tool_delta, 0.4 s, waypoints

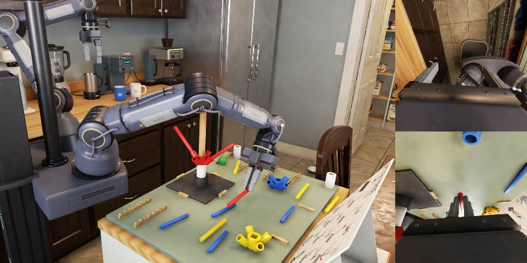R 180 517 926, -34 84 -42, 77 0 -63, 10. L -450 173 1404, 0 100 0, 65 0 -76, 110. Base. Camera 580, 1 33 94, 100 -2 0

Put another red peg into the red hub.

R451500416500533500490 L499500500500500500500 B500500500
